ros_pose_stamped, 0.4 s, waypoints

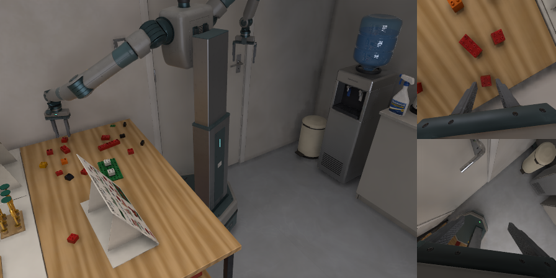R -42 -538 326, 0 0 -100, -95 -31 0, 128. L 605 526 44, 0 0 -100, 75 66 0, 54. Base. Camera -1020 1406 1030, 46 -71 -53, -84 -55 0
right_pose: {position: {x: -0.0420, y: -0.5378, z: 0.3261}, orientation: {x: -0.809, y: 0.588, z: -0.001, w: 0.002}}
right_gripper: {position: 0.1280}
left_pose: {position: {x: 0.6047, y: 0.5262, z: 0.0435}, orientation: {x: 0.411, y: 0.912, z: 0.002, w: 0.000}}
left_gripper: {position: 0.0543}
base: {forward: 0.0000, left: 0.0000, turn_left: 0.000}

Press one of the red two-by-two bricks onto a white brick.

right_pose: {position: {x: -0.0423, y: -0.5378, z: 0.3261}, orientation: {x: -0.809, y: 0.588, z: -0.001, w: 0.002}}
left_pose: {position: {x: 0.6035, y: 0.5272, z: 0.0200}, orientation: {x: 0.411, y: 0.911, z: 0.002, w: 0.000}}
base: {forward: 0.0001, left: 0.0000, turn_left: 0.000}
